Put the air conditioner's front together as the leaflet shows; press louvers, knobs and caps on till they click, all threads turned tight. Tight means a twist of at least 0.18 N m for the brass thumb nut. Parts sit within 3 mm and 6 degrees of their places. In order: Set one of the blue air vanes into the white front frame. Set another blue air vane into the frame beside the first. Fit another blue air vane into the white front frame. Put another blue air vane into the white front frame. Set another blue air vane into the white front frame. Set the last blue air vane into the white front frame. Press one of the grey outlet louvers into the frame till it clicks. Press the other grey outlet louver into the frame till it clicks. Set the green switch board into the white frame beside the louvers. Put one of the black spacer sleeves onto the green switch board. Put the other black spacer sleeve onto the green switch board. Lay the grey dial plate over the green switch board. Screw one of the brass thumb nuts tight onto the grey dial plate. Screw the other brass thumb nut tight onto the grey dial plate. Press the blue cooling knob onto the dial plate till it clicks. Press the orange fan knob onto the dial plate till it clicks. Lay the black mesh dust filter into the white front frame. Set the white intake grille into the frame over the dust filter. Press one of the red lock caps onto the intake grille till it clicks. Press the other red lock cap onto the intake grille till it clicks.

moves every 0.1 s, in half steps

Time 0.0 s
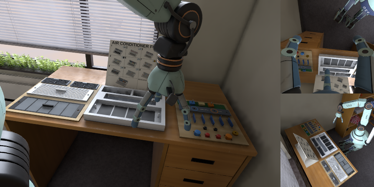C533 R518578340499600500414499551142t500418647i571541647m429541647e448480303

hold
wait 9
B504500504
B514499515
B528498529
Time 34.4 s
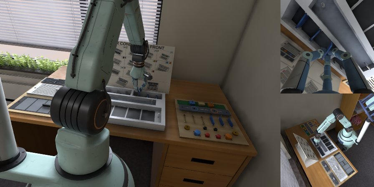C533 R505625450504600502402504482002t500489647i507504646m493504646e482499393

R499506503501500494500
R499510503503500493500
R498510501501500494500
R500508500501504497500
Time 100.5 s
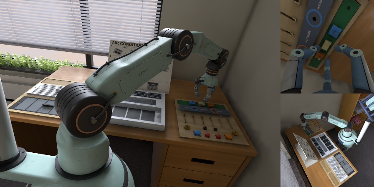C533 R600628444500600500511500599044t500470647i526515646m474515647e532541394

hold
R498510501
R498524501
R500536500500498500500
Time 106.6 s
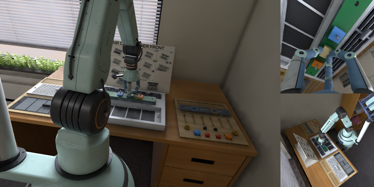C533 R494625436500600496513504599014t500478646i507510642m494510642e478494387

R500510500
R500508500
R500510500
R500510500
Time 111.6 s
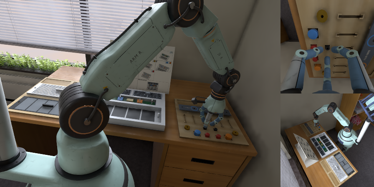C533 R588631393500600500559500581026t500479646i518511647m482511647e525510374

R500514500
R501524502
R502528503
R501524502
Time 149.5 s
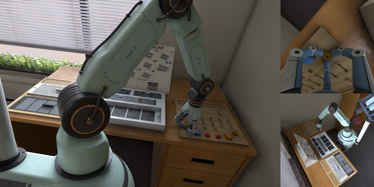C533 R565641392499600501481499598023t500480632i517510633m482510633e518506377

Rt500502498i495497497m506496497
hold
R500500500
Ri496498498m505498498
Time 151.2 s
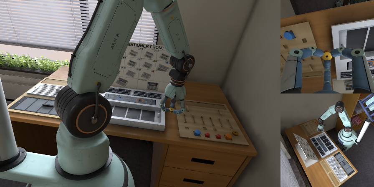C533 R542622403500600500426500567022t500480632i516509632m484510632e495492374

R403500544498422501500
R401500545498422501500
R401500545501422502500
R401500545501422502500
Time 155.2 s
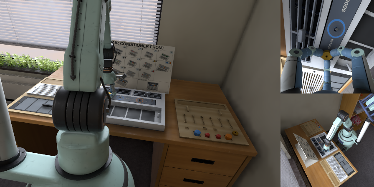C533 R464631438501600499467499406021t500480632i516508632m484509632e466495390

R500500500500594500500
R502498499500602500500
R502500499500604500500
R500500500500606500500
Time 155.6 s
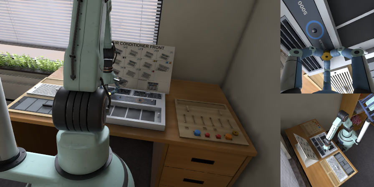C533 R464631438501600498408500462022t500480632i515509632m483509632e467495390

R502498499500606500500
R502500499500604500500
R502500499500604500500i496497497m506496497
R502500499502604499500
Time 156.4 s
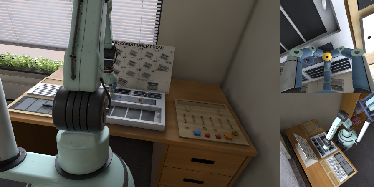C533 R464631439500600499462501593022t500481632i516509632m483510632e467495390

R501500497500604500500
R500500496500604500500
R500500496500604500500
R500500496499606498500
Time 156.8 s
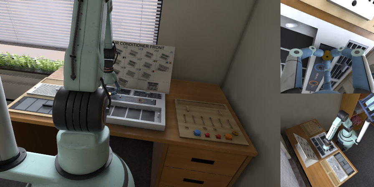C533 R464631439499600499540501592022t500481632i516509632m483510632e467495390

R500500496499604498500
R500500496500602500500
R500500496500604500500
R498500497500604500500i495498497
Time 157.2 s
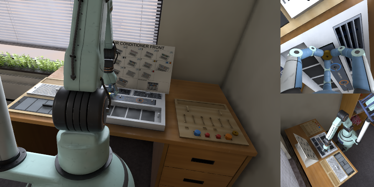C533 R464631439499600498593501537022t500481632i517509632m484509632e467495390

R498500497499606498500
R499500498499604498500
R499500498502602499500
R499500498502604499500
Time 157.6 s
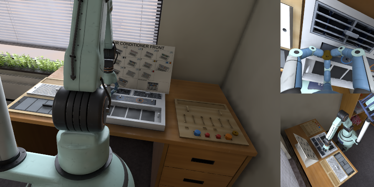C533 R464631438499600499592500460021t500480632i517509632m484509632e467495390

R499500498499606498500
R499500498499604498500
R499500498500600500500t500502499i496499498m503497498
R499498498500578500500t500501500i499500500m501499500
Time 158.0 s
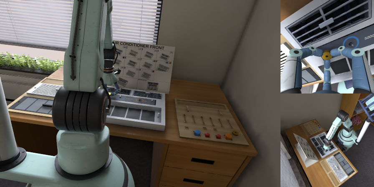C533 R464631438499600499540499408022t500480632i516508632m484509632e467495390

R500500500500546500500t500499500i501501500m499501500
R500500500500508500500t500497500i503502500m497502500
R500500500500474500500
R500500500500436500500
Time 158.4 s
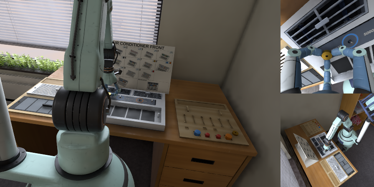C533 R464631438499600499543499410028t500477632i519510632m482511632e467495390

R500500500500410500500i501501500m498501500
R500500500500398500500
R500502500500396500500
R500502500501396502500
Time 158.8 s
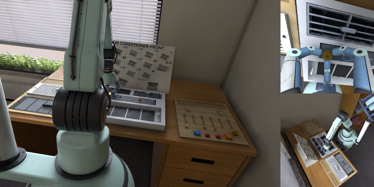C533 R464631438500600499593500464030t500477632i520511632m480512632e467495390

R500500500501396502500i500501500
R500500500500396500500
R500500500500396500500
R500500500500396500500
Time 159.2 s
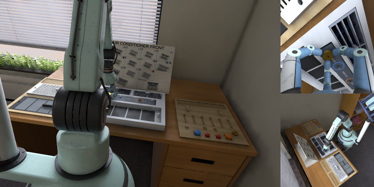C533 R464631438500600499591501541030t500477632i520511632m480512632e467495390

R500500500500396500500
R500502500498396501500
R500502500498396501500
R500500500501396502500
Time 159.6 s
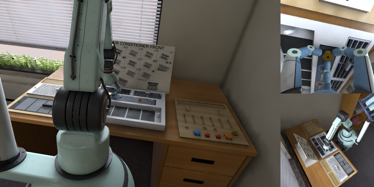C533 R464631438500600499535501594030t500477632i520512632m480512632e467496391

R500500500501396502500
R500500500500398500500
R500500500500394500500
R500500500500396500500
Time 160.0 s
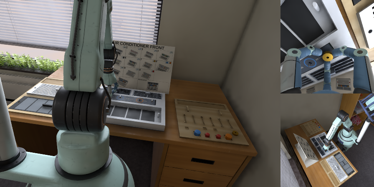C533 R464631438499600499460501591030t500477632i520512632m480512632e467495390

R500502500500396500500
R498502501500394500500
R500500500500396500500
R500500500500398500500
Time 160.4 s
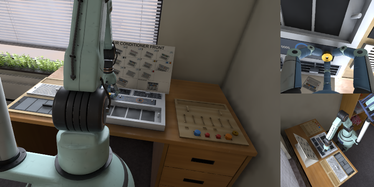C533 R464631438500600499407500536030t500477632i520512632m480512632e467496391

R500500500500396500500
R500500500498396501500
R500500500498396501500
R500502500501394502500
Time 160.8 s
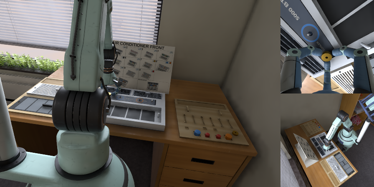C533 R464631438499600498409499459030t500477632i520512632m480512632e467496391

R500500500501396502500
R500500500500396500500
R500500500500398500500t500505500i496498500m504498500
R500502500500412500500
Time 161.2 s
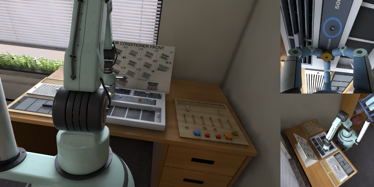C533 R464632438500600498462498407026t500479632i518511632m482511632e467496391

R500500500500432500500i496498500m504498500
R500500500500462500500t500498500i496497500m504497500
Ri501500500m504497500
Rt500501499i498498499m502499499
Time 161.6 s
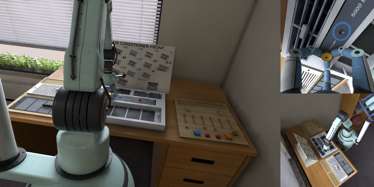C533 R464632438500600498486498401023t500478632i516510633m484509633e467496391

R500500500t500505498i496497497m504498497
R500500500500504500500t500503499i498498498m502499498
R500500500500526500500i498498498m502499498
R500500500500554500500t500502499i497498498m503499498
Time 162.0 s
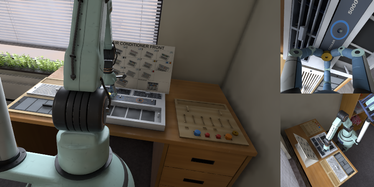C533 R464632438500600498472498404022t500479632i516509632m485509632e467496391

R500500500500580500500m503498498
R500500500500596500500
R502500499500602500500t500503499i496499498m503497498
R502500499500606500500m503497497
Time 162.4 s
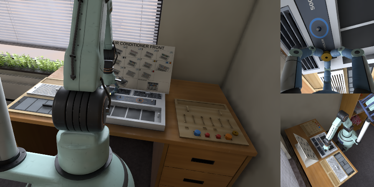C533 R464632438499600499416499446021t500480632i515509632m484510632e467496391

R502500499499604498500t500504498i495498498m504496497
R502500499499604498500t500503498
R500500500500604500500
R502500499500604500500
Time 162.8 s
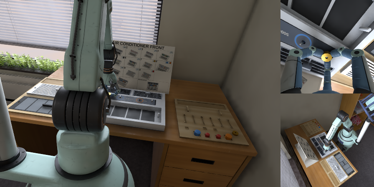C533 R464632438499600499402500521021t500480632i515510632m484510632e467496391

R502500499500604500500
R502500499499602498500
R501500497499602498500i496498497
R501500497500606500500
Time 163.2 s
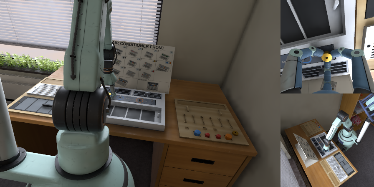C533 R464632439500600499446501584021t500481632i514510632m484510632e467496391

R502500496500606500500m504495497
R502500496500602500500
R501500497500604500500
R501500497500604500500
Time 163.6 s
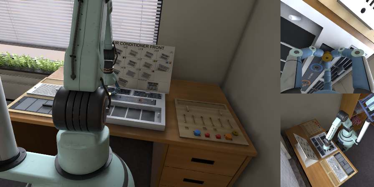C533 R464632439499600499521501598021t500481632i515510632m484510632e467496391

R500500496500602500500
R500500496499602498500
R500500496499602498500
R500500496500604500500m505495497
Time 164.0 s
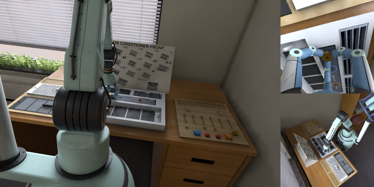C533 R464632439500600499583501556021t500481631i515510632m484510632e467496391

R500498496500606500500
R500498496500606500500
R498500497500604500500i495498497
R498500497499604498500
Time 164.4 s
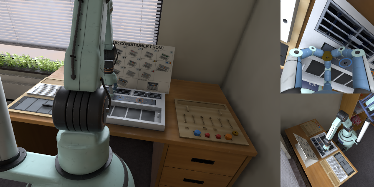C533 R464632438499600499598501480021t500481632i516510632m485510632e467496391

R499500498499602498500m503494497
R499500498502604499500
R499498498502604499500
R497498499499600498500t500502499i496499498m503496498
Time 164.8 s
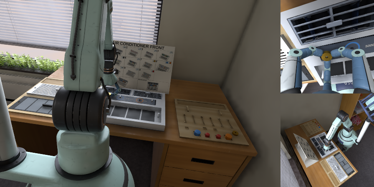C533 R464632438499600499556499417021t500480632i515510632m485509632e467496391

R497500499499574498500t500501499i499500499m501499499
R498500501500546500500t500499500i501500500m499501500
R500498500500508500500t500497500i503501500m497502500
R500500500500474500500i503501500
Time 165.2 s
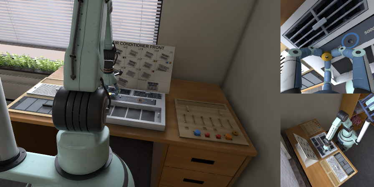C533 R464632438500600498535499406025t500478632i517511632m483511632e467496391

R500500500500436500500i502501500
R500500500500410500500m497501500
R500500500501400502500i501500500
R500500500501398502500t500500501i501500501
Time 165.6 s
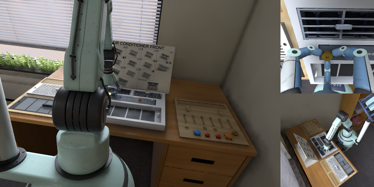C533 R464632438499600499586500448029t500477632i519511632m481512632e467496391

R500500500500396500500
R500500500500396500500
R500500500500394500500i501500500
R500500500500396500500
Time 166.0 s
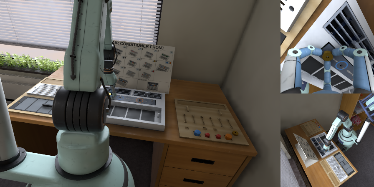C533 R464632438500600499597500524030t500477633i520512633m480512632e467496391

R500500500498396501500
R500500500498398501500
R500500500501396502500
R500500500501396502500
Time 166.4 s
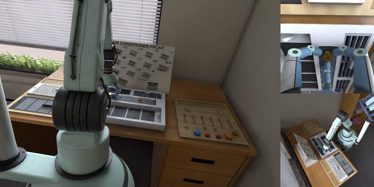C533 R464632438499600499552501585030t500477633i520512633m480512632e467496391

R500500500500396500500
R500500500500396500500
R500500500500394500500
R500500500500394500500
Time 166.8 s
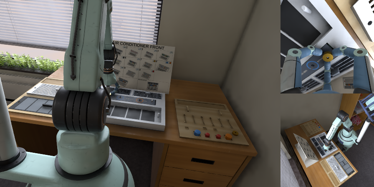C533 R464632438500600499475501597030t500477633i520512633m480512632e467496391

R500500500498396501500
R500500500498398501500
R500500500500396500500
R500500500500396500500
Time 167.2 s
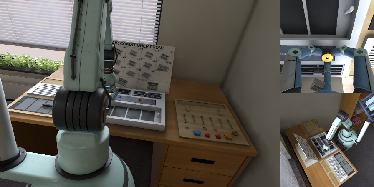C533 R464632438500600499414501552030t500477633i520512633m480512632e467496391

R500500500501394502500
R500500500501396502500
R500500500500396500500
R500500500500396500500
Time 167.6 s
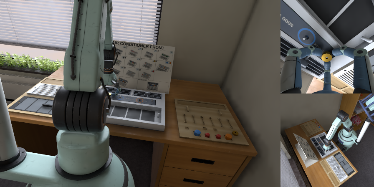C533 R464632438499600499403499476030t500477633i520512633m480512632e467496391

R500500500500396500500
R500500500500396500500
R500500500500394500500
R500500500501400502500t500505500i496498500m504497500
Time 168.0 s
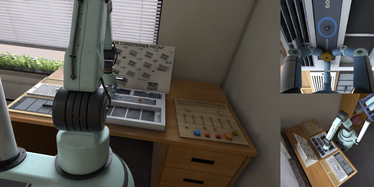C533 R464632438500600498440499420030t500477633i520512633m480512632e467496391

R500500500501412502500
R500500500500432500500t500505500i496498500
R500500500500460500500t500499499i496497500m504498500
Rt500500499i499499499m501500499
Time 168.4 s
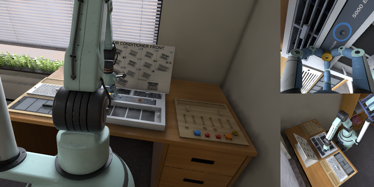C533 R464632438499600499488499401023t500479633i516510633m484509633e467496391

Rt500502498i497498498m504498498
Rt500505497i495497496m505497496
R500500500500504500500m505497497
R499500498500528500500
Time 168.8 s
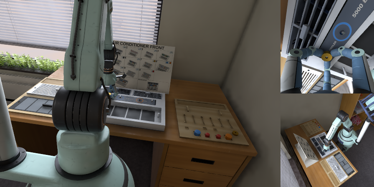C533 R464632438499600499484499401021t500480632i516509632m484509632e467496391

R499500498500556500500t500504498
R500500500499578498500
R500500500499596498500
R500498500500602500500
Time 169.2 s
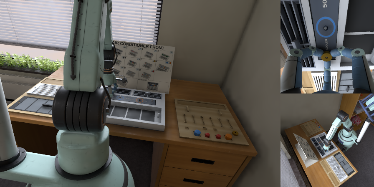C533 R464632438500600499429499429021t500480632i516509632m485509632e467496391

R500498500500604500500
R502500499499606498500
R502500499499606498500
R502500499500604500500m504495497
